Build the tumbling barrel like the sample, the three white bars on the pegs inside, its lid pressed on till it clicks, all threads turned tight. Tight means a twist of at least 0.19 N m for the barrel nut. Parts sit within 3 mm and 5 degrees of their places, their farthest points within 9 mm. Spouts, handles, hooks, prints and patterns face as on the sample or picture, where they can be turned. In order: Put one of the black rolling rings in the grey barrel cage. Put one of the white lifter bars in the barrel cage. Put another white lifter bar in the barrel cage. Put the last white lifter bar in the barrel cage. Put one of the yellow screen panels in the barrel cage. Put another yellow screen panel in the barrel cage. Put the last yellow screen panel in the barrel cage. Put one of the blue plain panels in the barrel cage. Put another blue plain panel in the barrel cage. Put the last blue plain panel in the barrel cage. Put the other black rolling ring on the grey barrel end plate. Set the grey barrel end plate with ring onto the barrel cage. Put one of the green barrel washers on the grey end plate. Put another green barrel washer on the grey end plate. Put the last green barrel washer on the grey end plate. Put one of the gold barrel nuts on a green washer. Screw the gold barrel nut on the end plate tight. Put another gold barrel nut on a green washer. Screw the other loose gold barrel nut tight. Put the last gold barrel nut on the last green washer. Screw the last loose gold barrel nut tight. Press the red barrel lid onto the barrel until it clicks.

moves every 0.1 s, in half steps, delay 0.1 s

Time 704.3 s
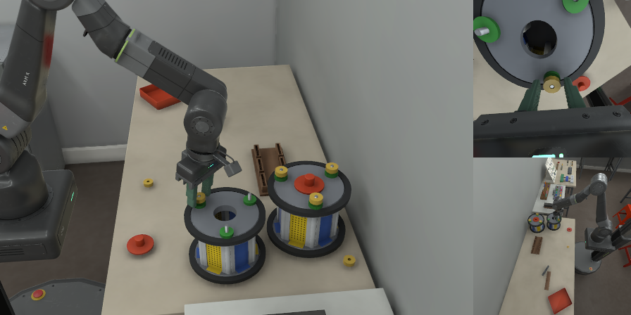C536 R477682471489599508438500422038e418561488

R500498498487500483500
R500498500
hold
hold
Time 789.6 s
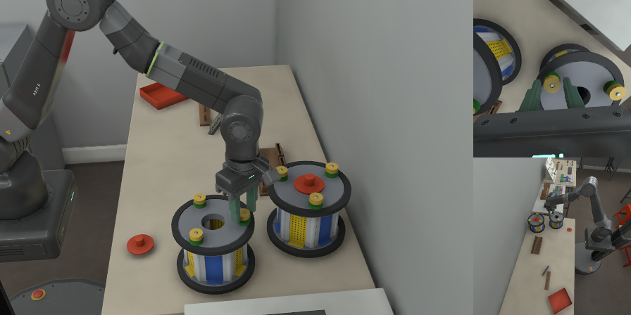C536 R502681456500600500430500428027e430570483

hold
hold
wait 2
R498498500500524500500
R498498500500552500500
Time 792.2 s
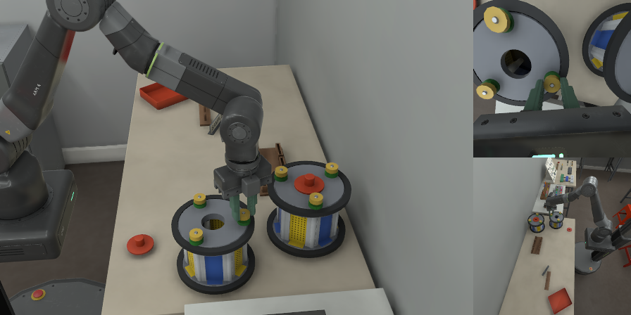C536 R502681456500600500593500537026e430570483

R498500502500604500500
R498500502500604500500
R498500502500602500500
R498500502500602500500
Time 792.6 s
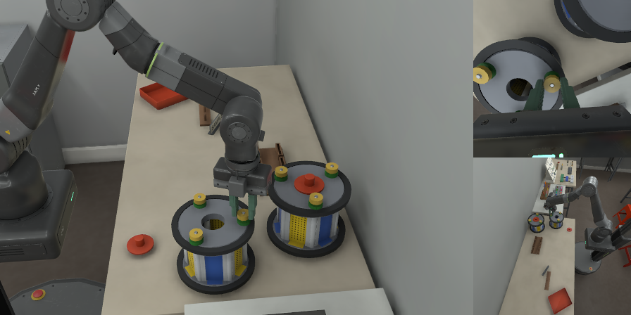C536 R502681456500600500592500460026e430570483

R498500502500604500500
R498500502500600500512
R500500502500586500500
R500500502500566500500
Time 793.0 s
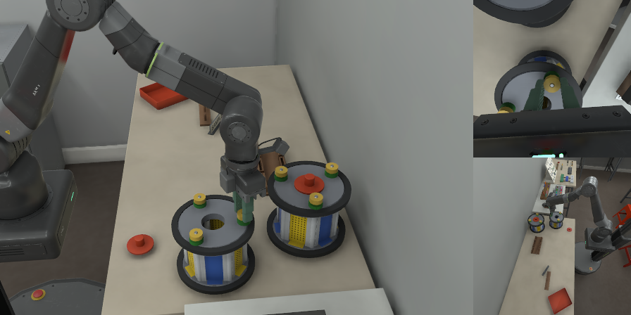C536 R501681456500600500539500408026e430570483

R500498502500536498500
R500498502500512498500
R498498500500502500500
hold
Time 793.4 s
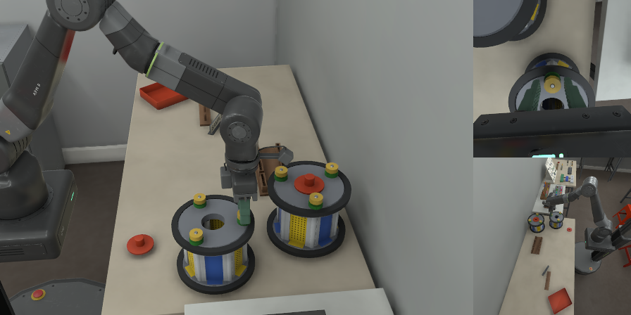C536 R502681456501600500508500400038e430570483

hold
hold
R498498502500472500500
R498498502500442500500
R498498502500418500500
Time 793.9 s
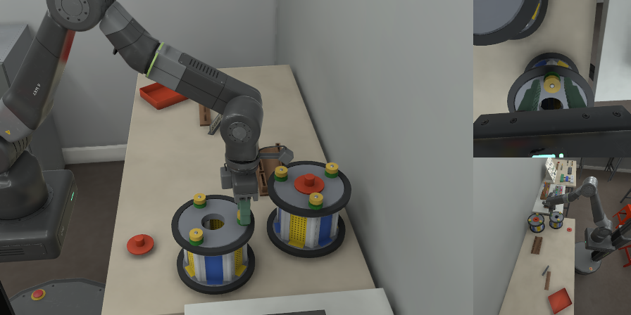C536 R502681456500600500516500401038e430570483

R498498500500402500500
R498498500500396500500
R498500500500394500500
R498500502500392500500
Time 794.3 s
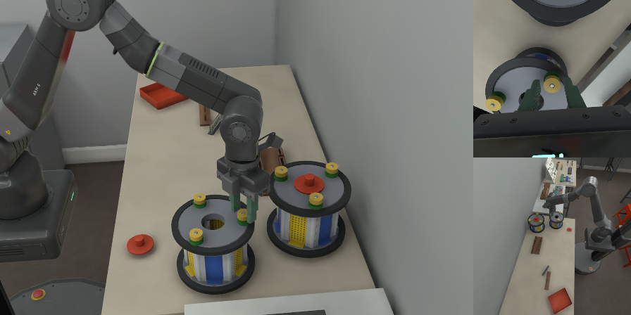C536 R502681456500600500576500434038e430570483

R498498502500392500500
R498498502500394500500
R498498500500394500500
R498498500500392500500
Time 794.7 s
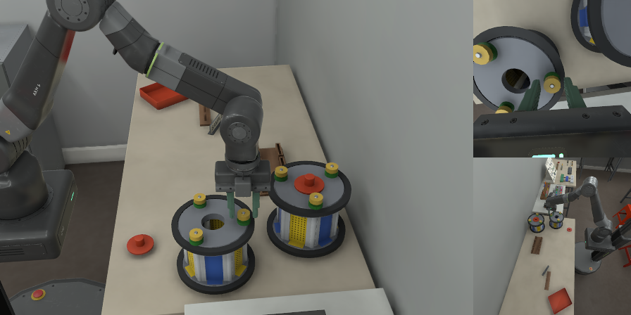C536 R502681456500600500600500510038e430570483

R498498502500392500500
R498498502500392500500
R498498502500392500500
R498498500500394500500
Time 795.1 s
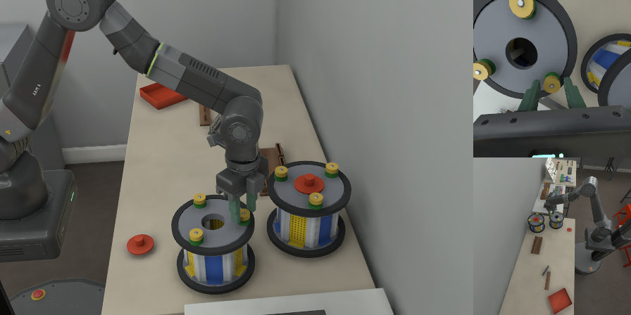C536 R502681456500600500561500579038e430570483

R498500500500394500500
R498500500500392500500
R498498502500392500500
R498498502500394500500
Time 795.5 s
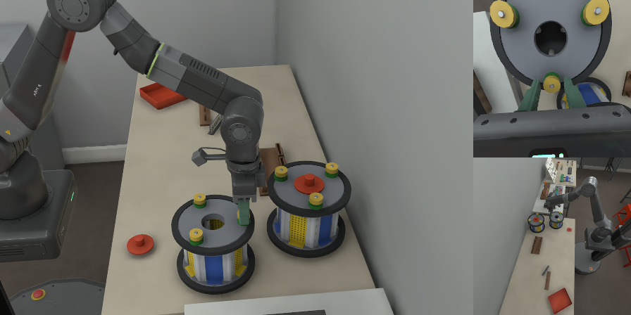C536 R502682456500600501485499599038e430570483

R498498500500394500500
R498498500500392500500
R498498500500392500500
R498498502500394498500
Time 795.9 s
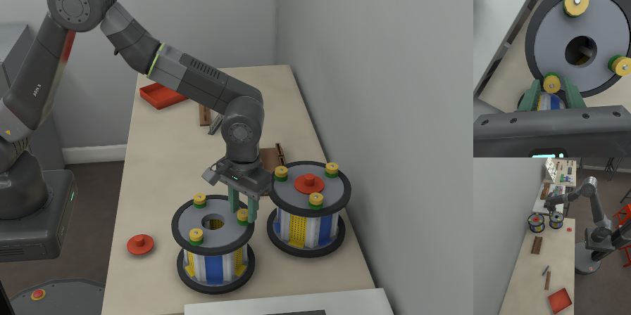C536 R501681456499600500418499557038e430570483

R498498502500394498500
R498498500498392500500
R498500500498392500500
R498500502500394500500
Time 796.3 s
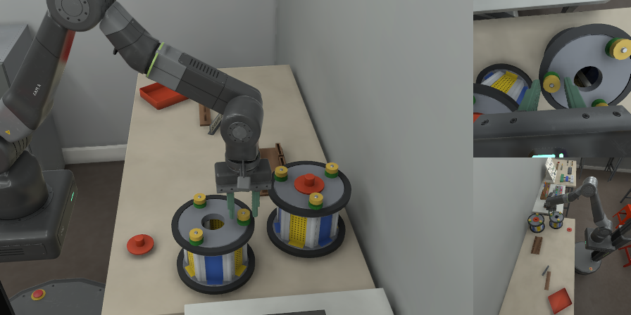C536 R501681456500600499402499480038e430570483

R498498502500396500462
R498498500500410500500
R498498500500432500500
R498498500500462500500
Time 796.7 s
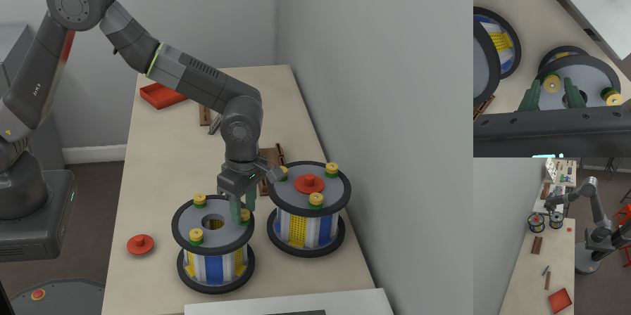C536 R501681456500600499442499418038e430570483

hold
hold
hold
hold
hold
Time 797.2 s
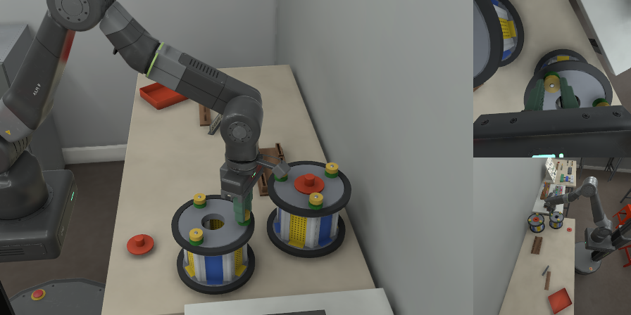C536 R501681456500600499457499410024e430570483

R498498502500526500508
R498498502500556500500
R498498502500582500500
R498498500500598500500
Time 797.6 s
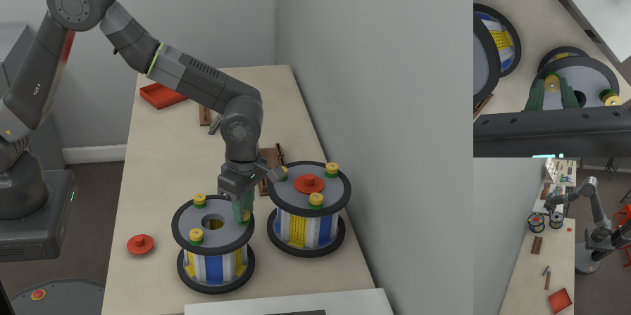C536 R502681456500600499433499425025e430570483

R498498500500606500500
R498498500500608500500
R498498500500606500500
R498498502500606500500
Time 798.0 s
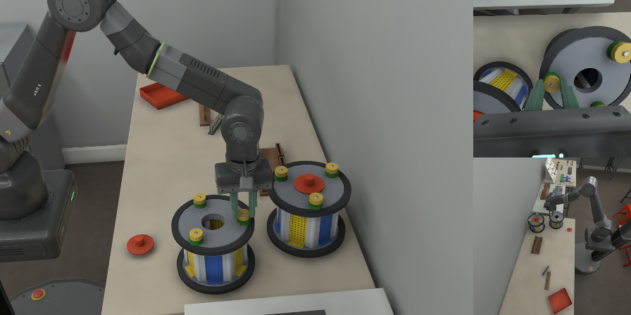C536 R502682456499600500400499495025e430570483

R498498502500608500500
R498498502500608500500
R498498502500608500500
R498498502500606500500
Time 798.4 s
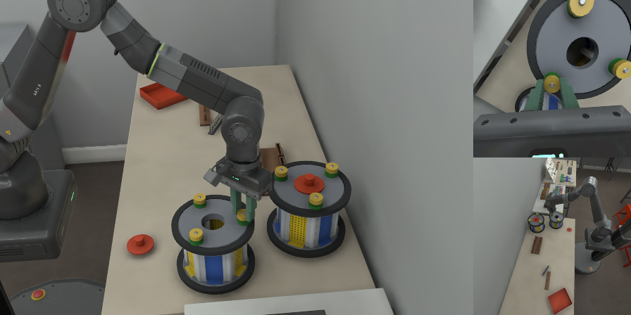C536 R502682456499600500428499569025e430570483

R498498502500606500500
R496498502500608500500
R496498502500608500500
R496498502500608500500
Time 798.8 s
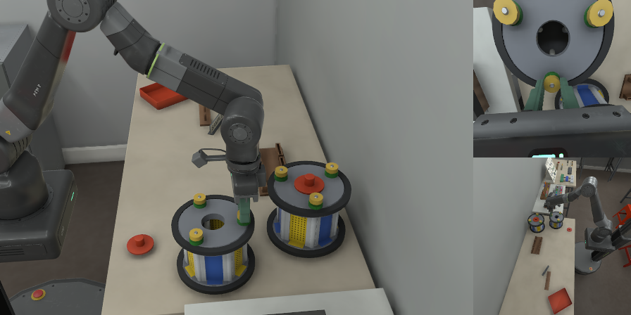C536 R502682456500600501490499600025e430570483

R498498502500608500500
R498498502500606500500
R498498502500606500500
R498498502500608500500
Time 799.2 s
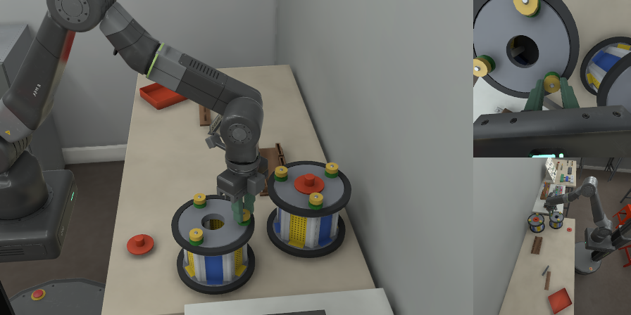C536 R502682456500600501573499569025e430570483

R498498502500608500500
R498498502500606500500
R498498502500606500500
R498498502500608500500
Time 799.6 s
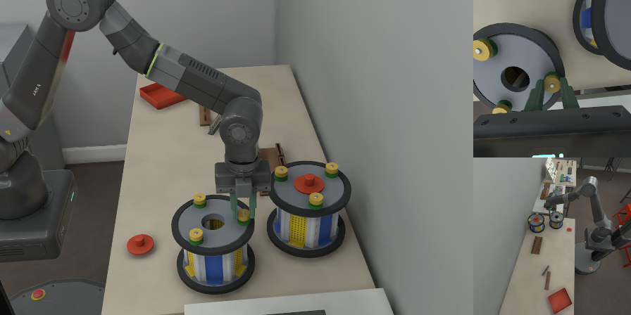C536 R502682456501600500600499495025e430570483

R498498502500608500500
R498498502500608500500
R498498502500608500500
R498498502500604500513
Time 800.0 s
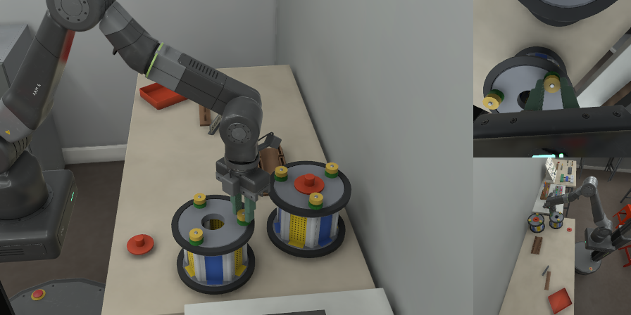C536 R502682456501600500564499423025e430570483

R498498502500588500500
R498498502500568500500
R498498502500538500500
R498498502500514500500
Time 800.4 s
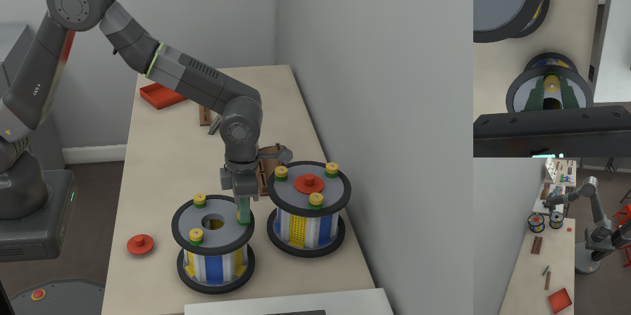C536 R501682456500600499510499401036e430570483

hold
hold
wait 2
R498500500500472500500
R500500500500442500500
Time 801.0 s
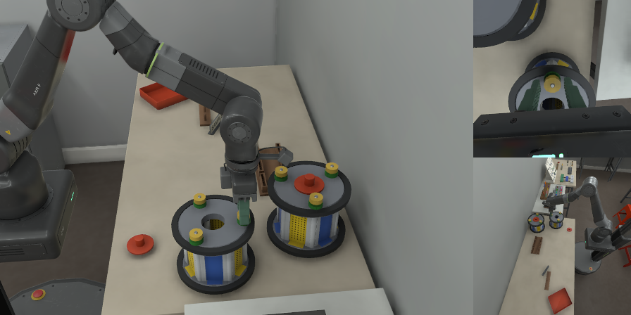C536 R501682456500600499510499401038e430570483

R500498500500418500500
R498498502500402500500
R498498502500394500500
R498498502500394500500
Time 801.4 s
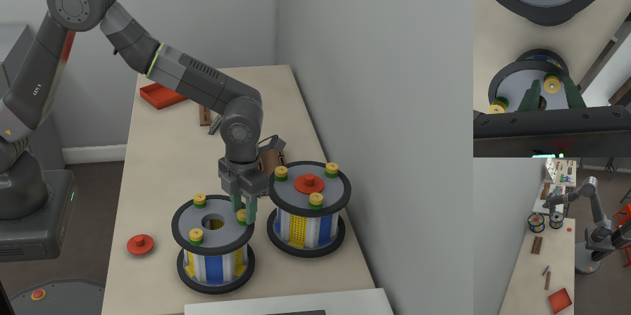C536 R502682456500600500561500421038e430570483

R498498500500394500500
R498498500502392500500
R498498502502392500500
R498498502500392500500
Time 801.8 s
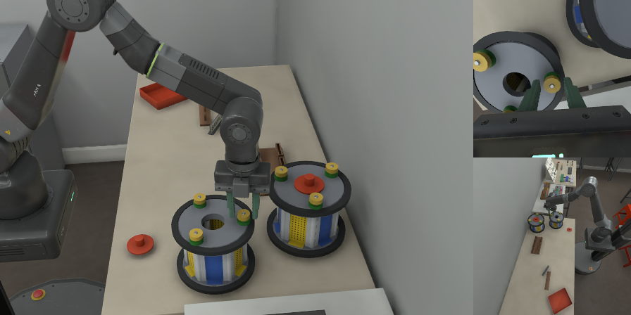C536 R502682456500600501600500499038e430570483

R498498502500394500500
R498498500500394500500
R498500500500392500500
R498498500500392500500
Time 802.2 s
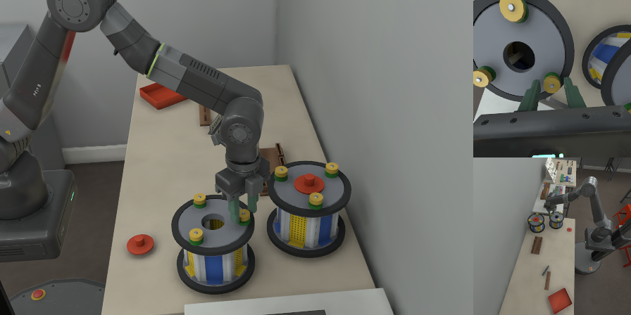C536 R502682456500600501569500572038e430570483

R498498502500392500500
R498498502500394498500
R498498502500394500500
R498498500500392500500
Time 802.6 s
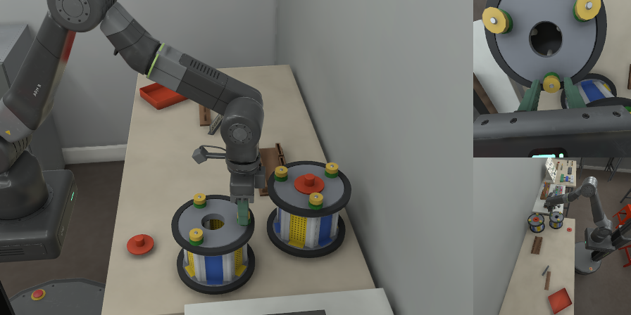C536 R502682456500600501496499600038e430570483

R498500500500392500500
R498498500500394500500
R498498502500394500500
R498498502500392498500
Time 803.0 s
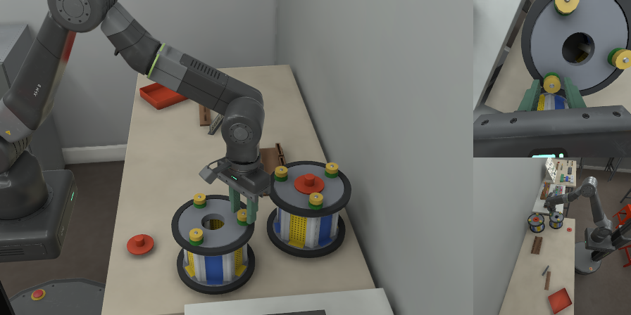C536 R502682456499600500425499566038e431570483

R498498500500392498500
R498498500500394500500
R498500500500394500500
R498500502500392500500
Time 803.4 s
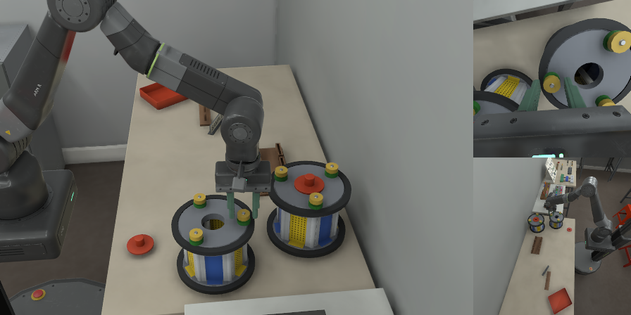C536 R501682456499600500400499501038e430570483

R498498502500392500500
R498498502500396498462
R498498500500412498500
R498498500500432500500
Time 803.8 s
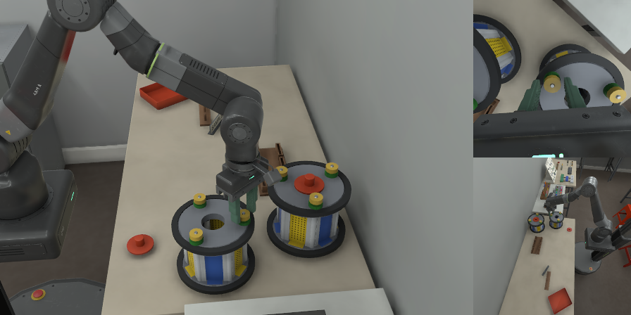C536 R501682456500600500436500423038e430570483

R500498500500460500500
hold
hold
hold
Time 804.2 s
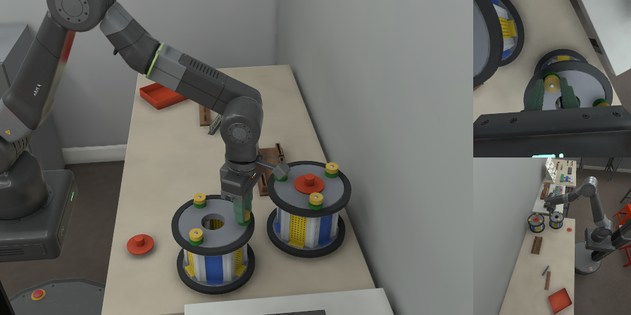C536 R501682456500600500457500410025e430570483

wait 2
R498498502500526500508
R498498502500556500500
R498498502500580500500
R498498500500596500500
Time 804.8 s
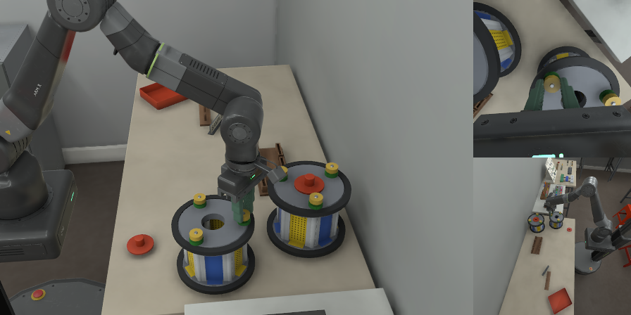C536 R501682456500600500434500425026e430570483

R498498500498602500500
R498498500498602500500
R498498502500602500500
R498500502500604500500
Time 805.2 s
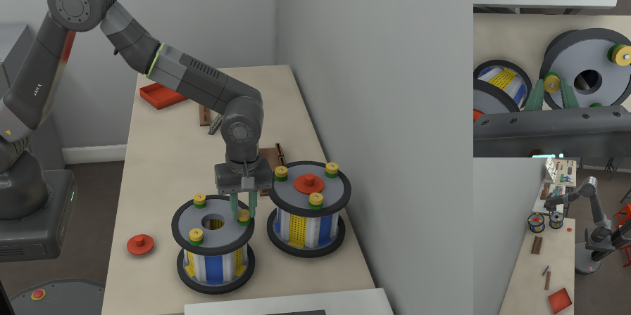C536 R502682456499600499400499491025e430570483

R498500502500604500500
R498500502500604500500
R498500502500604500500
R498500502500604500500
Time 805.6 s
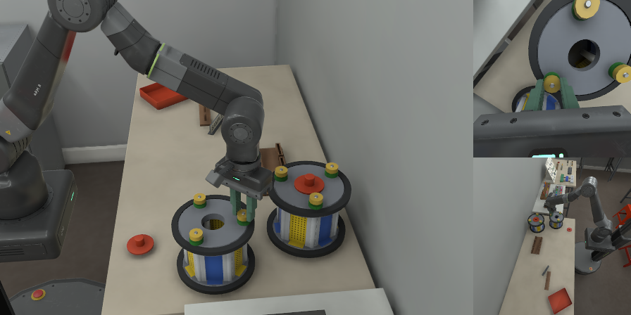C536 R502682456499600500424499565025e430570483

R498500502500604500500
R498500502500602500500
R498500502500602500500
R498500502500604500500
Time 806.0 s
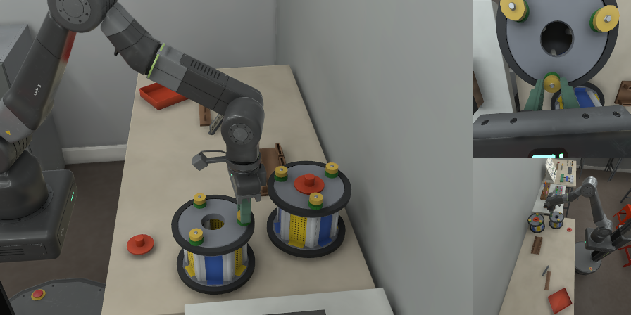C536 R502682456499600500491500600025e431570483

R498500502500604500500
R498500502500604500500
R498500502500604500500
R498500502500604500500
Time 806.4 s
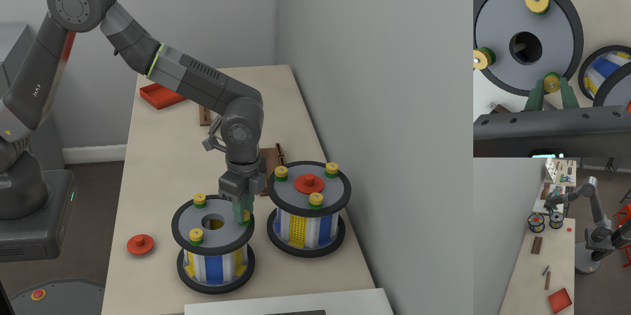C536 R502682456500600501564500577025e430570483

R498500502500602500500
R498500502500602500500
R498500502500604500500
R498500502500604500500
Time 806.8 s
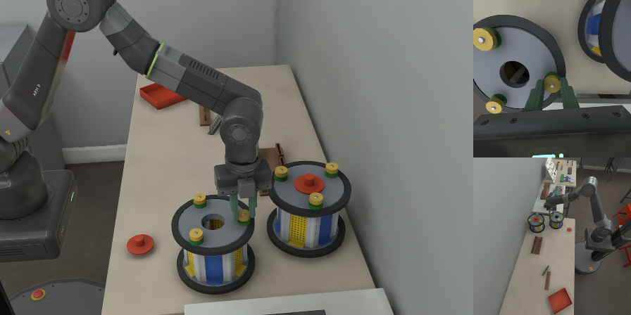C536 R502682456500600501600500509025e430570483

R498500502500604500500
R498500502500604500500
R498500502500602500500
R498500502500600500512
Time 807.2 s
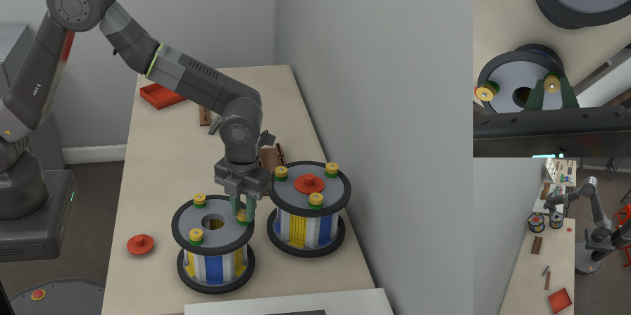C536 R502682456501600500577500436025e430570483

R498500502500586500500
R498500502500566500500
R498500502500538500500
hold
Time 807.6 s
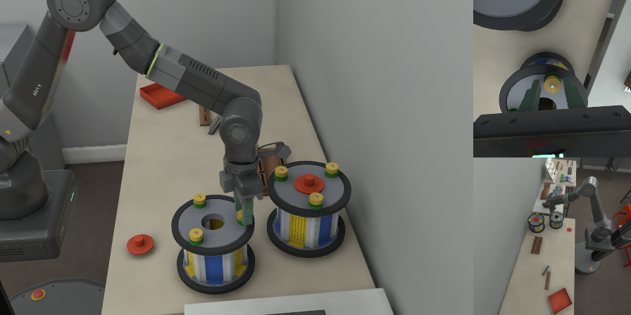C536 R502682456500600500530500405037e430570483

hold
hold
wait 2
R500498500500476500500
R500498500500448500500
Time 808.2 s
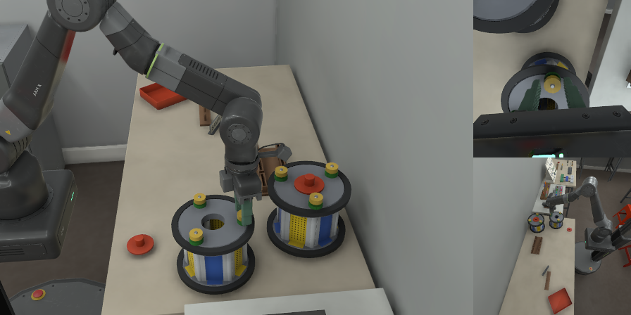C536 R501682456500600500528500404037e430570483

R498498502500424500500
R498498502500410500500
R498498502500404500500
R498498500500400500500
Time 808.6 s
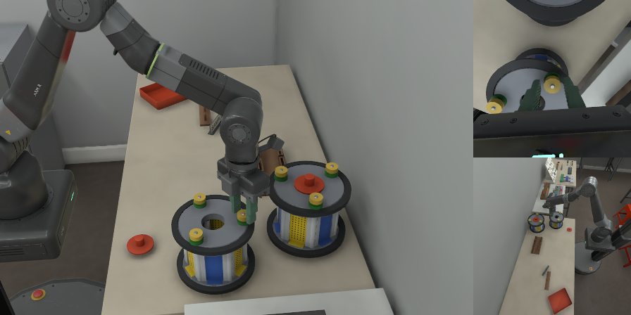C536 R502682456500600500572500431037e430570483

R498498500500400500500
R498498500500404500463
R498500502500418500500
R498500502500438500500
